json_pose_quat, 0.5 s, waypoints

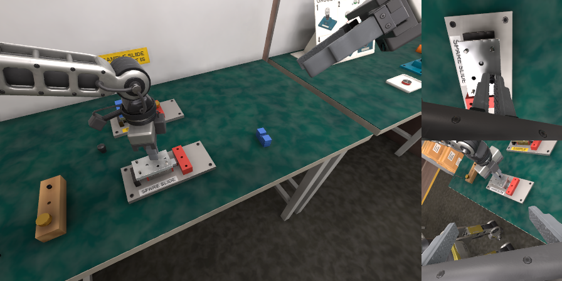R 387 -179 1152, 6 74 -67, 84 -40 -36, 110. L 460 107 892, 0 0 -100, 100 5 0, 9. Base. Camera 120 -8 1285, 68 -7 -73, -10 -100 0
{"right": {"position": [0.387, -0.179, 1.152], "rotation": [0.342, -0.806, -0.430, -0.219], "gripper": 0.110}, "left": {"position": [0.460, 0.107, 0.892], "rotation": [0.000, 0.688, 0.726, 0.001], "gripper": 0.009}, "base": [0.000, 0.000, 0.000]}

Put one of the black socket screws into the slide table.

{"right": {"position": [0.386, -0.178, 1.153], "rotation": [0.341, -0.806, -0.431, -0.220]}, "left": {"position": [0.460, 0.107, 0.886], "rotation": [0.000, 0.725, 0.689, 0.002], "gripper": 0.000}}
